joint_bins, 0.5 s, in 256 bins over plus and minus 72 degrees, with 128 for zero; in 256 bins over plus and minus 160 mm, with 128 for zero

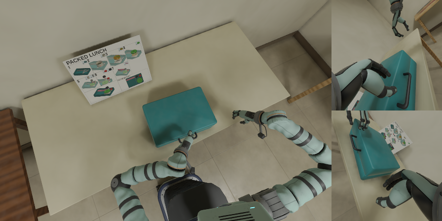R joints -4 95 23 121 115 -67 20, 439 -357 951, -1 0 -100, 86 51 -1, 30, tips 13 18 105, 17 60 106, 3 61 106. L joints 67 29 -47 129 61 -96 74, 434 -67 941, 23 -24 -94, -64 69 -33, 32, tips 13 -19 104, 18 -59 105, 2 -68 107. Torso joints 172. Base. Camera 358 129 1823, 28 -16 -95, -35 -93 5

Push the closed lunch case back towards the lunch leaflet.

128 128 128 128 128 128 128 95 128 128 128 128 128 128 128 128 128 146 132 133 120 164 117 131 88 128 128 128 128 128 128 128 131 128 128 128 128 128
